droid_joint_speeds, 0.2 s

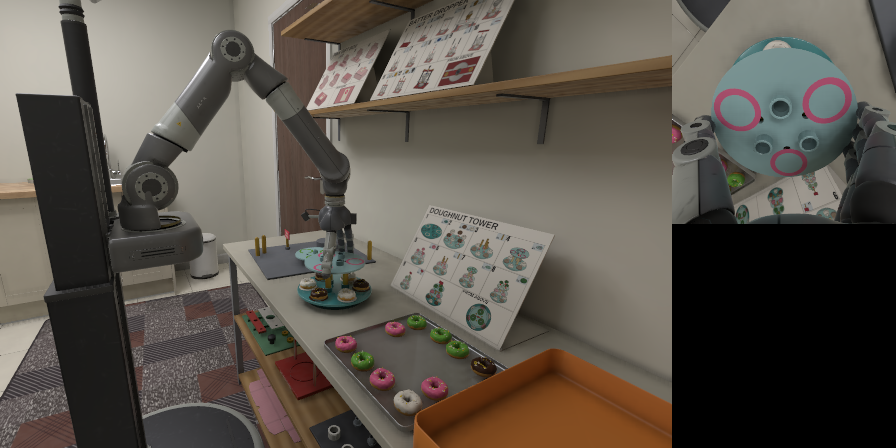R joints -3 30 -17 115 3 43 -82, 536 -94 878, 0 0 -100, 67 74 0, 152, tips 0 -103 170, 30 98 173, 0 102 171, -30 98 174. Torso joints 740. Base. Camera 52 -991 1246, 46 85 -24, 88 -48 0

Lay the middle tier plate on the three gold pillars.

[0.01, 0.05, 0.01, 0.01, 0.05, -0.07, -0.01, 0.00, 0.000, 0.000, 0.000, 0.000, 0.000, 0.000, 0.000, 0.000, 0.000, 0.000, 0.000, 0.000, 0.000, 0.000, 0.000, 0.00]
